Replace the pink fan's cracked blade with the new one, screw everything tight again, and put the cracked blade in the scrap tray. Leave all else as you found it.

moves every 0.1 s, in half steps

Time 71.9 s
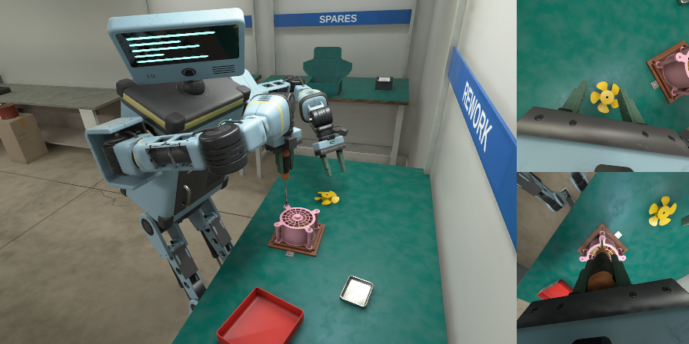C529 R512631490503600498586499550030e475578424 L564658525522587457411500455055e532601623

R498500501500618500500
R500500500501618498500
R499500498501618498500
R499500498501618498500
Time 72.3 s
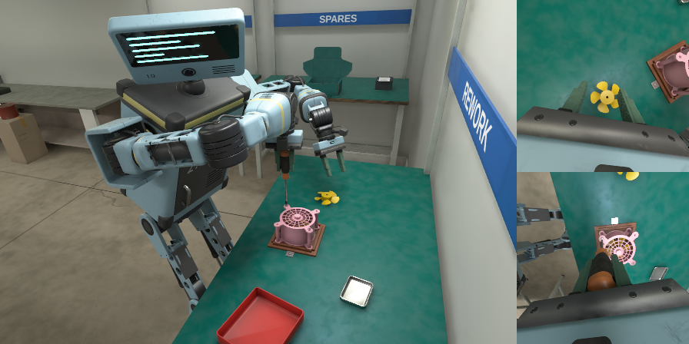C529 R512631490500600497594499466030e475575425 L564658525522587457411500455055e532601623

R498500501499618498500e495476504
R499500502499618498500
R501500502499618498500
R500500500501616498500
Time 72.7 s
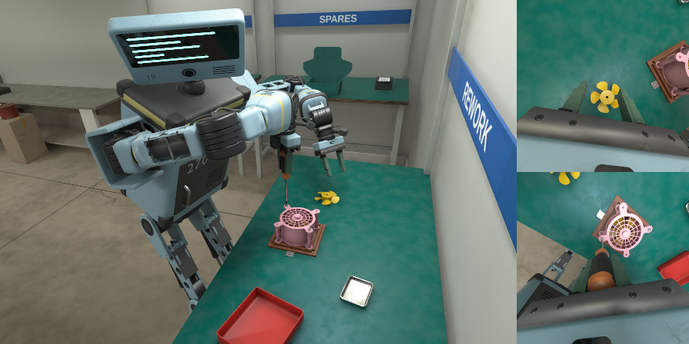C529 R512631490497600498535499406030e474571426 L564658525522587457411500455055e532601623

R500500500501616498500
R500498500501618498500
R502498499499618498500e493472504
R501500502500618500500
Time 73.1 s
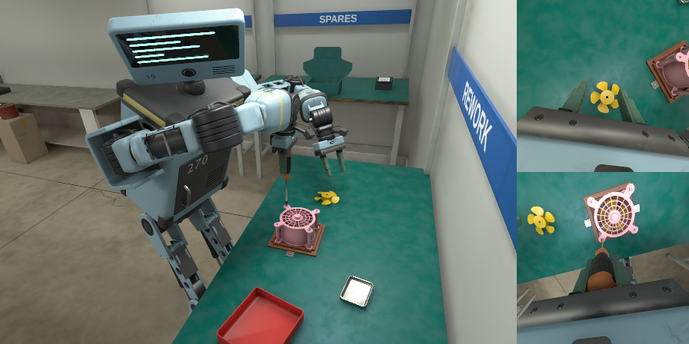C529 R512631490497600501451499413030e472566426 L564658525522587457411500455055e532601623

R502500501502618499500
R502504499501610498500e490470507
R500508500499568498500
R498514501500518500500
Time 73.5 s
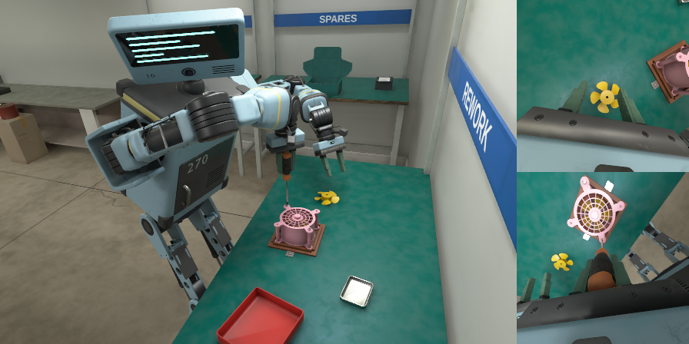C529 R512632491498600503406499467030e470561427 L564658525522587457411500455055e532601623

R500512500500456500500
R499508498499408502500
R499508498499386502500
R499508498499380502500
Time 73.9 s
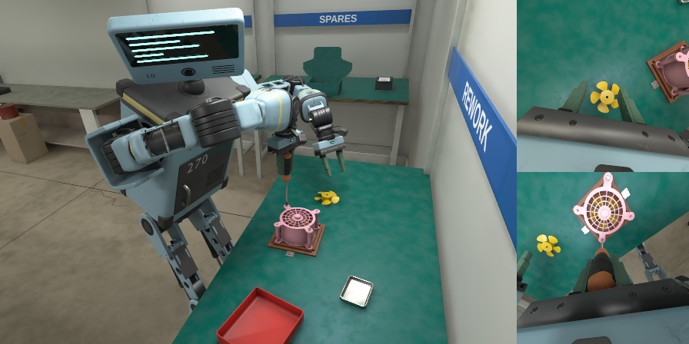C529 R512632491497600501435499424030e472565427 L564658525522587457411500455055e532601623

R499510498499380502500
R499510498499380502500
R499510498499380502500
R499510498499380504500
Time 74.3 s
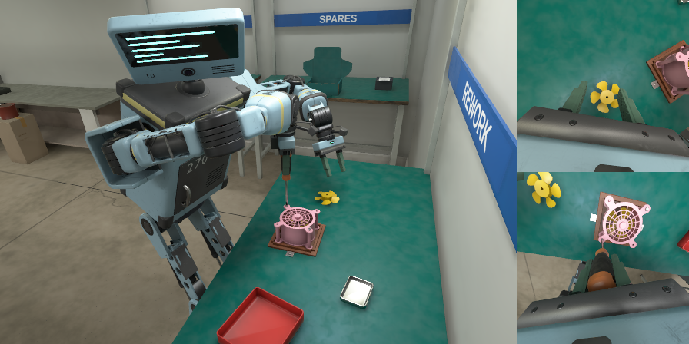C529 R512632490498600498516499401030e474571426 L564658525522587457411500455055e532601623

R499510498499380504500
R499510498499380504500e506522498
R499510498499378504500e503518495
R499510498499380504500
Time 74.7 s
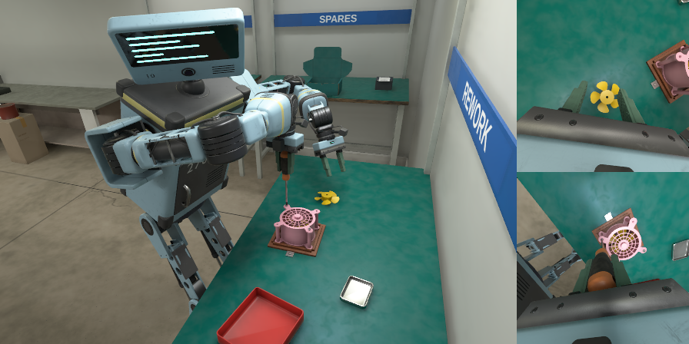C529 R512632490500600497586499449030e475574426 L564658525522587457411500455055e532601623

R499510498499380504500
R499510498499380504500
R499510498499380504500
R499510498499380502500
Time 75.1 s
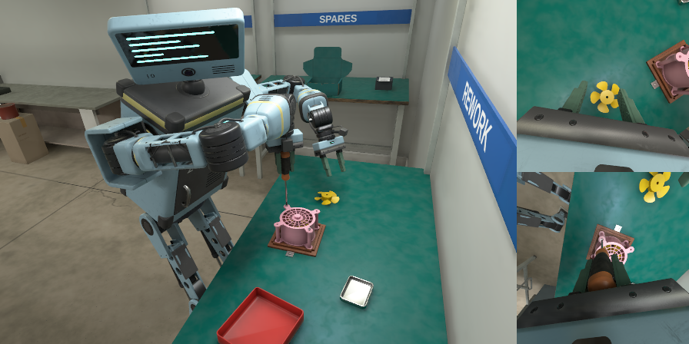C529 R512632490502600497595499532030e475578424 L564658525522587457411500455055e532601623

R500510500499380504500
R500510500499380504500
R500510500499380502500
R500510500499380502500
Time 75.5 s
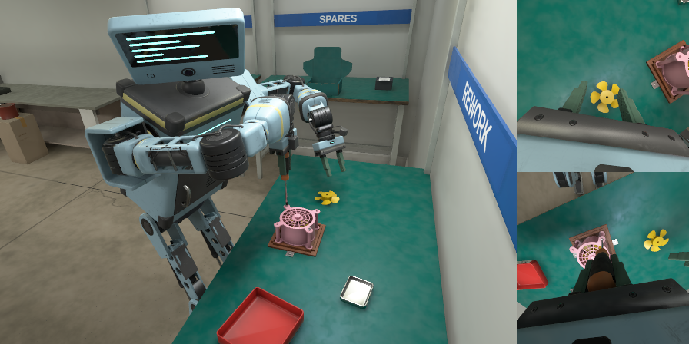C529 R513632490504600500536499593030e475582423 L564658525522587457411500455055e532601623

R500510500499380502500
R500510500499388504500
R500510500501428502500
hold
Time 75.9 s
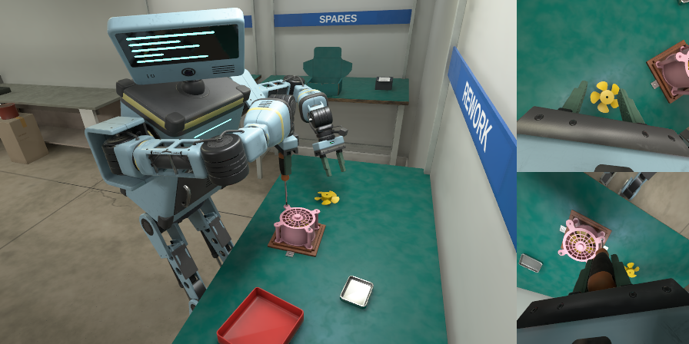C529 R513632490503600502465499594030e475584422 L564658525522587457411500455055e532601623

hold
R500510500501498502500
hold
hold
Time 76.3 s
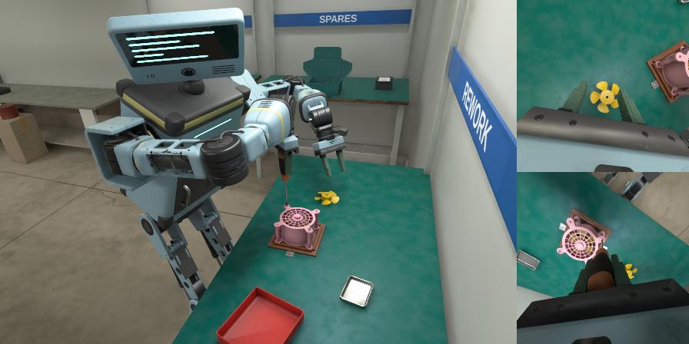C529 R513632490503600502463499593030e475585422 L564658525522587457411500455055e532601623

R498502501500498500500
R498494501500506500500e498486501
R500490500500546500500e499482502
R502492499500592500500e499482504
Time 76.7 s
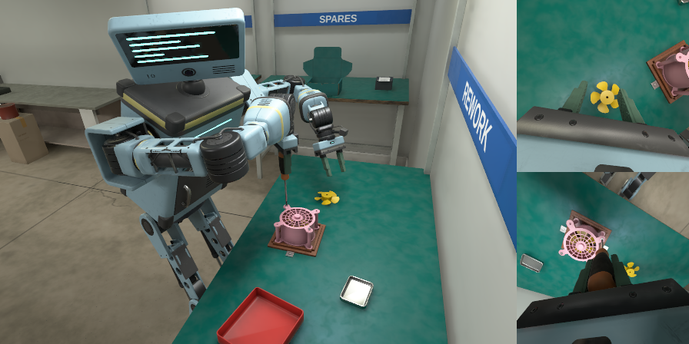C529 R513631490503600501476499597030e475582422 L564658525522587457411500455055e532601623

R500498500500614500500
R499498498499616498500
R499500498501616498500
R499500498501618498500
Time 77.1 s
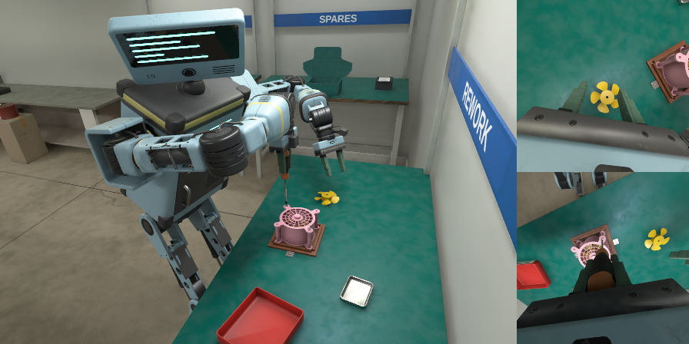C529 R512631490503600499557499582030e475579423 L564658525522587457411500455055e532601623

R499500498499618498500
R498500501499618498500e498478507
R498500501501618498500
R500500500501618498500
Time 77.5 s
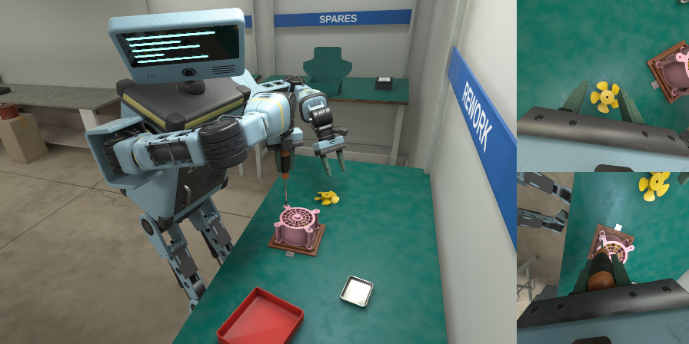C529 R512631490501600497600499509030e475575425 L564658525522587457411500455055e532601623

R499500498499618498500
R498500501499618498500
R498500501501618498500e495476506
R500500500501618498500
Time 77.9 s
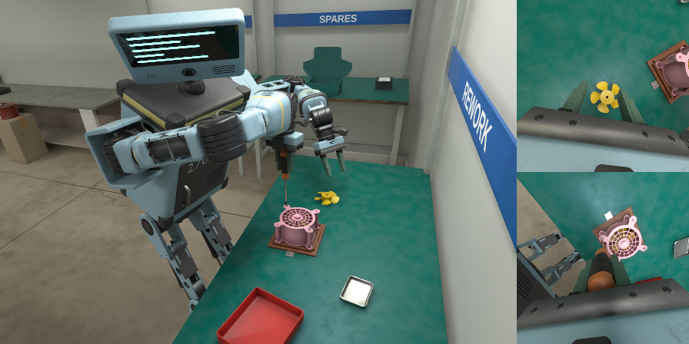C529 R512631490498600497571499430030e474572426 L564658525522587457411500455055e532601623

R502498499501618498500
R500500500501616498500
R500500500499618498500
R501500502500618500500e494474506
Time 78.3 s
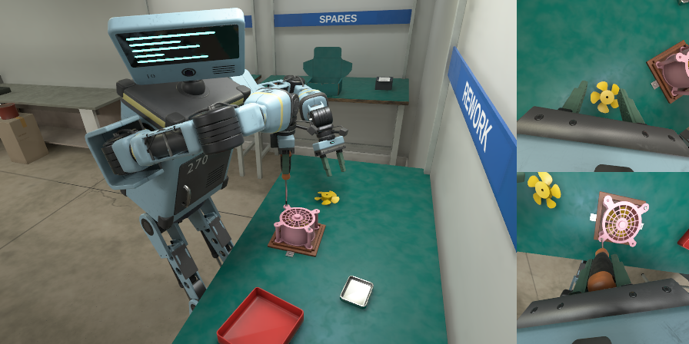C529 R512631490497600499492499400030e473567426 L564658525522587457411500455055e532601623

R501500502502618499500
R502500499501616498500
R502502499499616498500e487468506
R502500501499610498500
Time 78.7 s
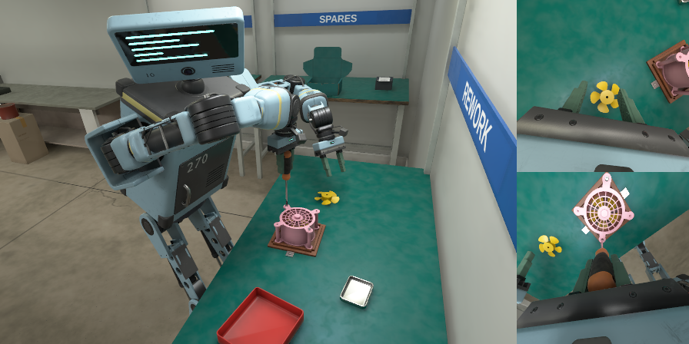C529 R512631490498600502419499441030e470561427 L564658525522587457411500455055e532601623

R501508502500570500500
R500512500500518500500
R499514498500456500500
R499510498500408500500
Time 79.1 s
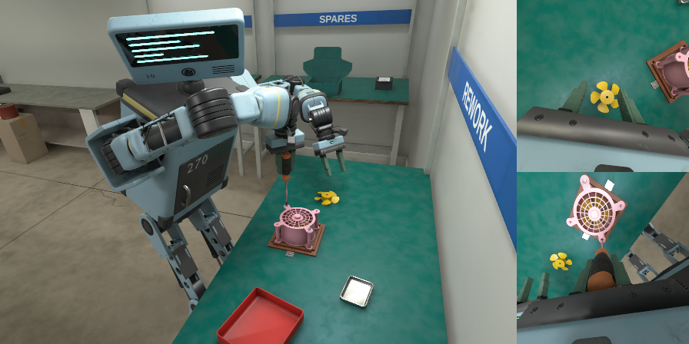C529 R512632491498600503410499456030e470560428 L564658525522587457411500455055e532601623

R499510498501386502500
R500510500499380502500
R500510500499380502500
R498510499501380502500
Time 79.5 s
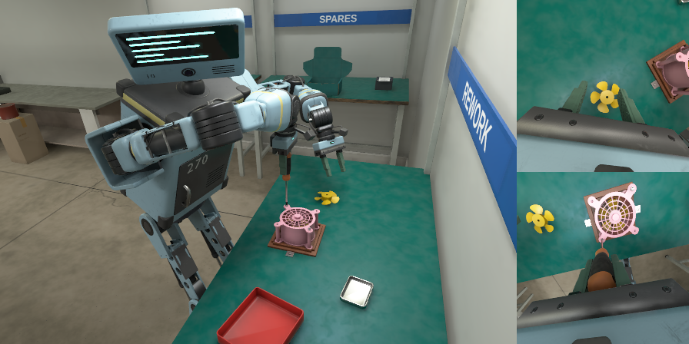C529 R512632491497600500473499404030e473566427 L564658525522587457411500455055e532601623

R498510499501380502500e506526492
R499510498501380502500e508524498
R499510498499380504500e508526498
R499510498499378504500e507528496
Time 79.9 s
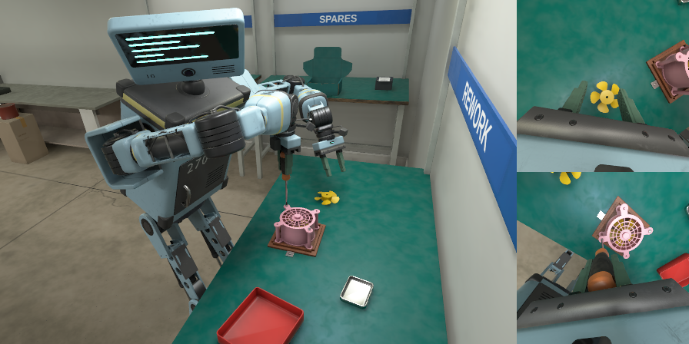C529 R512632490498600498556499417030e474571426 L564658525522587457411500455055e532601623

R499510498499378504500e505524494
R499510498499380504500
R499512498499380504500
R499512498499380504500
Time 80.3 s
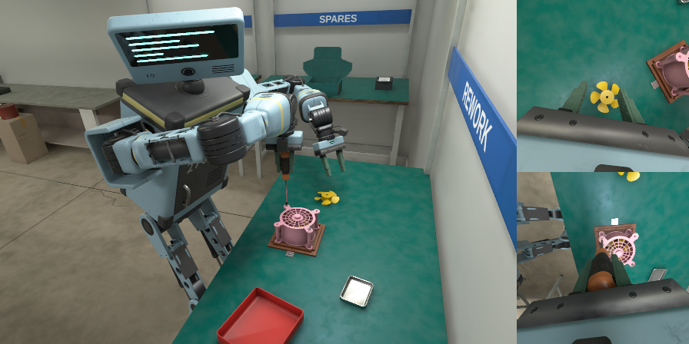C529 R512632490501600497599499490030e474575425 L564658525522587457411500455055e532601623

R498512501499380502500
R500512500499380502500
R500512500499380504500
R500512500499380504500
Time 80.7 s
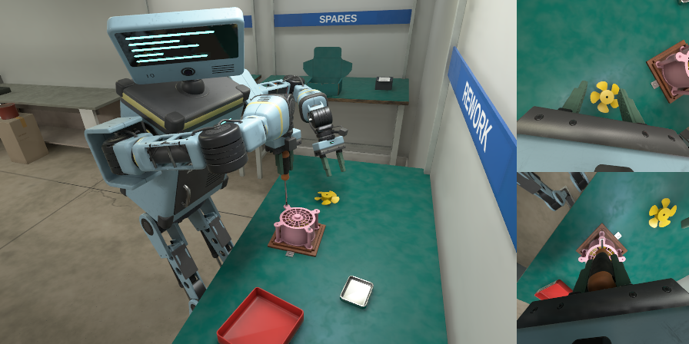C529 R512632490503600498572499569030e475579424 L564658525522587457411500455055e532601623

R500512500499380504500
R500512500499380504500
R500512500499380502500
R498512501499386502500
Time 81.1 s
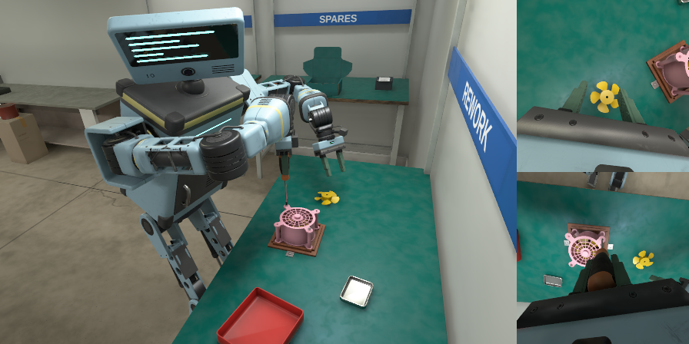C529 R513632490504600501494500600030e475582422 L564658525522587457411500455055e532601623

R500512500501428502500
R500512500501472502500
hold
hold
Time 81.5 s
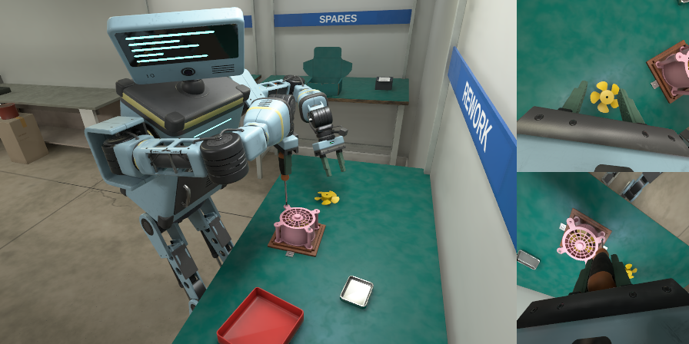C529 R513632490503600502463500593030e475583422 L564658525522587457411500455055e532601623

R500502500
R500494500500506500500
R500492500500546500500e498484501
R498494499500590500500e499480504
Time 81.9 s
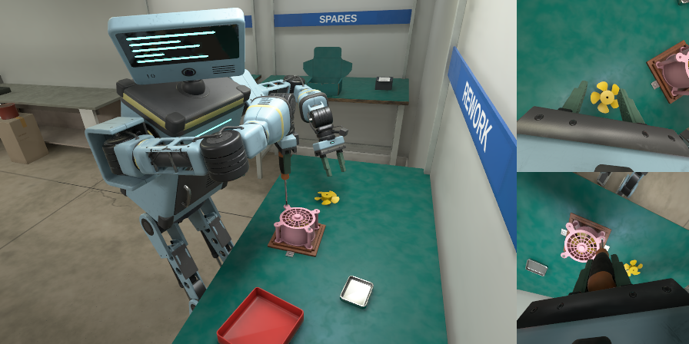C529 R513631490503600501486500599030e475582422 L564658525522587457411500455055e532601623

R498498499501612498500
R500498500501618498500
R501500498501618498500
R499500498499618498500e498476507
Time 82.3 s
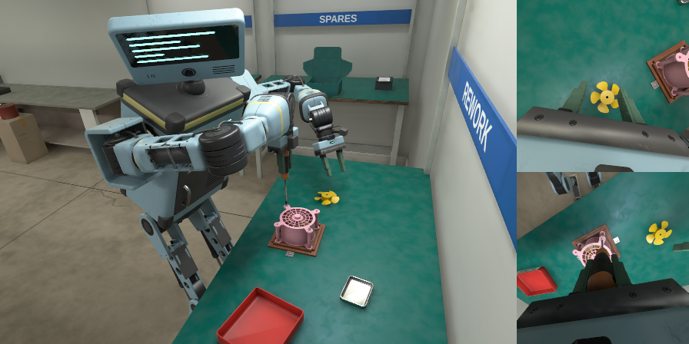C529 R512631490503600498566499575030e475579423 L564658525522587457411500455055e532601623

R499500498499618498500
R500498500501618498500
R498500501501618498500
R498500499501618498500
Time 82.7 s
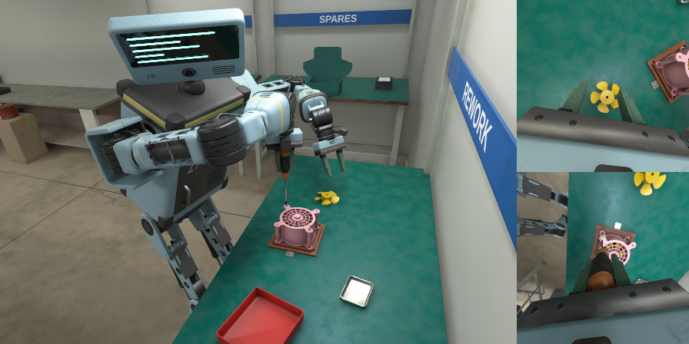C529 R512631490501600497600499498030e474575425 L564658525522587457411500455055e532601623

R500500500501618498500e495476506
R500500500502616499500
R500500500499616498500
R500500500499618498500
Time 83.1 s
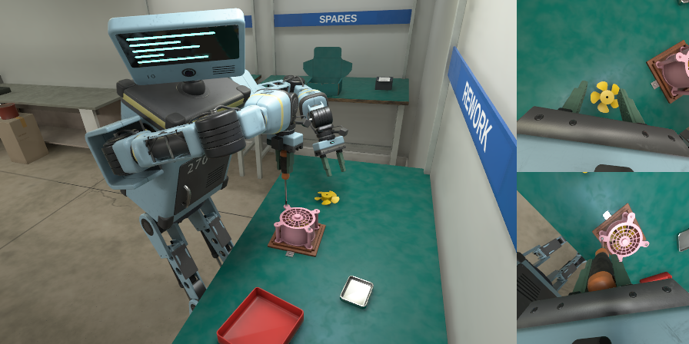C529 R512631490498600497563499423030e474570426 L564658525522587457411500455055e532601623

R500498500501618498500
R500500500501618498500e493474504
R500500500499618498500
R501500502501618498500
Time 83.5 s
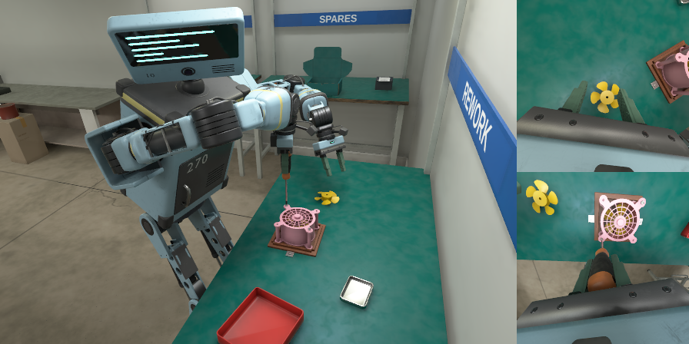C529 R512631490497600500481499402030e472565427 L564658525522587457411500455055e532601623

R501502502501618498500
R500498500501618498500e488466510
R500498500502618499500
R502500499502608499500
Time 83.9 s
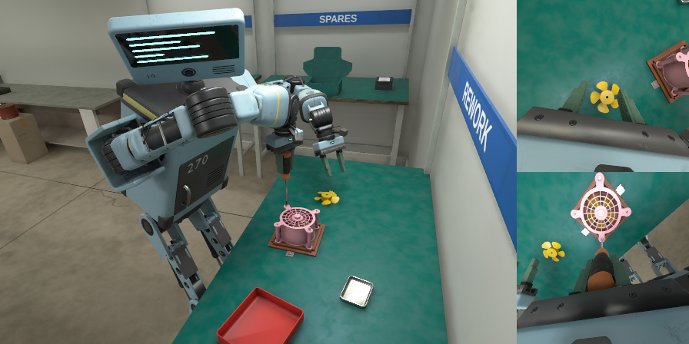C529 R512631491498600503413499451030e470559428 L564658525522587457411500455055e532601623

R502508499500568500500
R500516500500518500500
R498514501500456500500
R498510501498408501500
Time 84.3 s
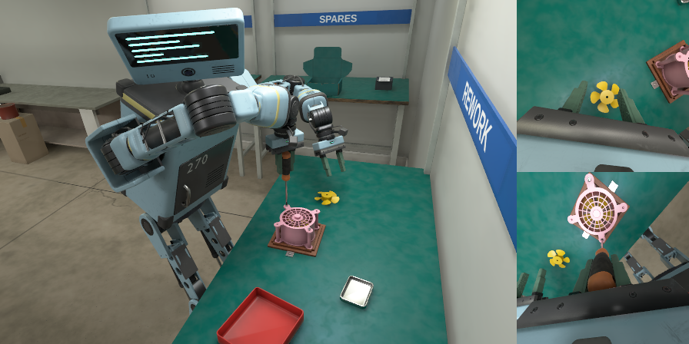C529 R512632491498600502414500448030e470558429 L564658525522587457411500455055e532601623

R500510500499384502500
R500510500499380504500
R499510498501380504500
R498512499501380502500
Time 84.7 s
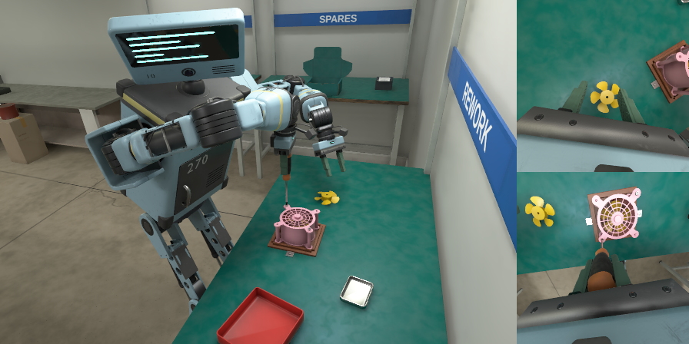C529 R512632490497600500483499401030e472565427 L564658525522587457411500455055e532601623

R498512499501380502500e509528495
R498512499499378504500e508522500
R500512500499378504500e506526494
R498512499499380504500
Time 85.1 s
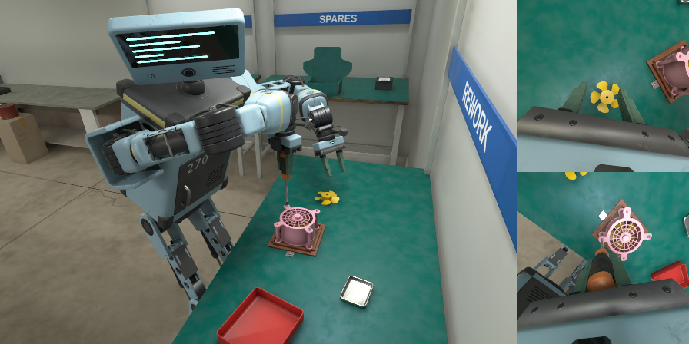C529 R512632490499600497565499424030e473569427 L564658525522587457411500455055e532601623

R498512499499380504500
R499512498499380504500
R499512498499380504500
R499512498499380504500
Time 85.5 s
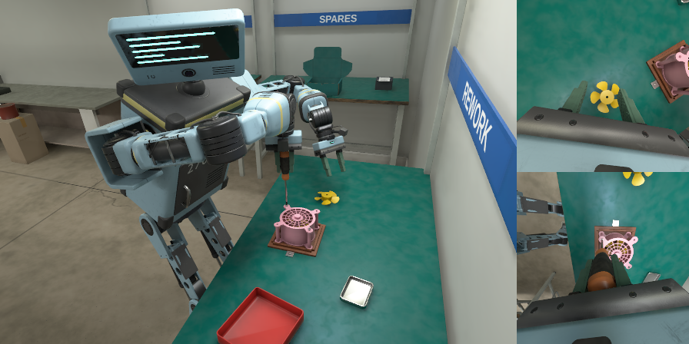C529 R512632490502600497600498500030e474574425 L564658525522587457411500455055e532601623

R500512500499380504500
R500512500499380504500
R500512500499378504500e503522495
R500512500499378504500e500518494
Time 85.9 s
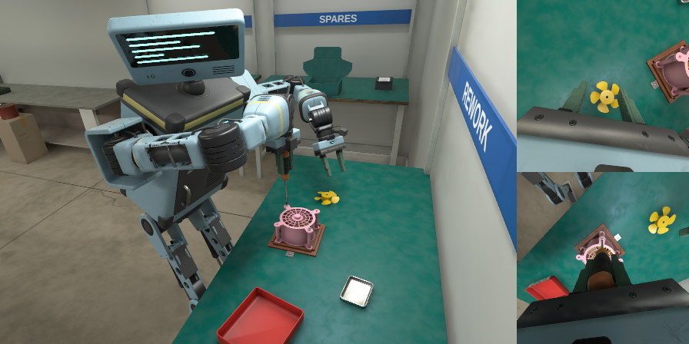C529 R512632490504600498564499577030e475578424 L564658525522587457411500455055e532601623

R498512501499380504500
R498512501499380504500
R498512501499380504500
R498512501499388504500
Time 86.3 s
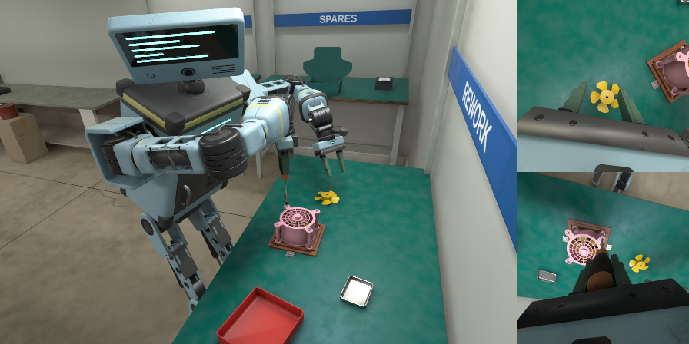C529 R512632490504600501484500599030e475581422 L564658525522587457411500455055e532601623

R500514500501428502500
R500514500501470502500
hold
hold
R500504500
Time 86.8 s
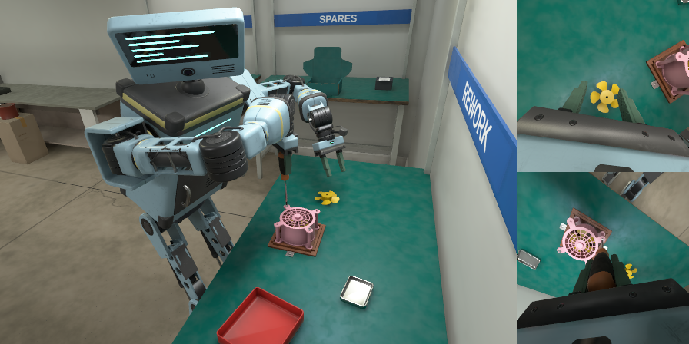C529 R512632490503600501463500593030e475582422 L564658525522587457411500455055e532601623

R500496500501508502500
R500492500500548500500
R498494501500590500500
R498498499501612498500e497476503
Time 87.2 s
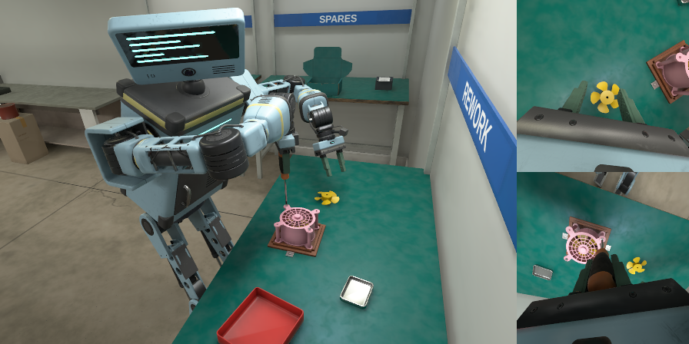C529 R512631490503600500496500600030e475581423 L564658525522587457411500455055e532601623

R499500498501618498500
R501498498501618498500
R500500500501618498500
R499500498499616498500
